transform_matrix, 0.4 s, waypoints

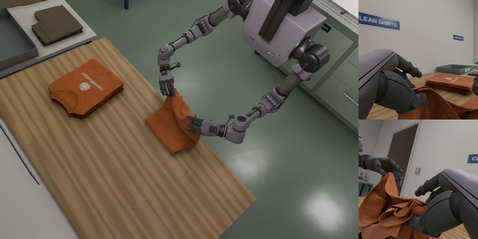R 407 -204 125, 21 77 -60, 59 39 71, 20, tips 16 39 124, 25 96 127, 5 52 128, -13 69 122, -33 70 110. L 462 21 187, 9 -80 -59, -76 33 -56, 14, tips 17 -44 123, 25 -94 128, 5 -51 127, -13 -69 122, -37 -90 109. Base. Camera 1159 411 1362, -45 -31 -84, -74 65 16
right matrix: -0.782 0.586 0.210 0.407 0.500 0.390 0.773 -0.204 0.371 0.710 -0.598 0.125; gripper: 0.020; thumb: 0.016 0.039 0.124; index: 0.025 0.096 0.127; middle: 0.005 0.052 0.128; ring: -0.013 0.069 0.122; little: -0.033 0.070 0.110
left matrix: -0.643 -0.760 0.093 0.462 -0.503 0.328 -0.800 0.021 0.577 -0.561 -0.593 0.187; gripper: 0.014; thumb: 0.017 -0.044 0.123; index: 0.025 -0.094 0.128; middle: 0.005 -0.051 0.127; ring: -0.013 -0.069 0.122; little: -0.037 -0.090 0.109
base: 0.000 0.000 0.000

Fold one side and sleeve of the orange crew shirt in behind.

right matrix: -0.784 0.583 0.213 0.409 0.499 0.389 0.775 -0.207 0.369 0.714 -0.596 0.127; gripper: 0.006; thumb: 0.016 0.047 0.121; index: 0.026 0.096 0.128; middle: 0.005 0.045 0.125; ring: -0.013 0.069 0.121; little: -0.032 0.070 0.110
left matrix: -0.634 -0.768 0.089 0.464 -0.501 0.320 -0.805 0.017 0.590 -0.555 -0.587 0.188; gripper: 0.000; thumb: 0.016 -0.052 0.120; index: 0.025 -0.096 0.127; middle: 0.005 -0.043 0.123
base: 0.033 -0.061 0.000
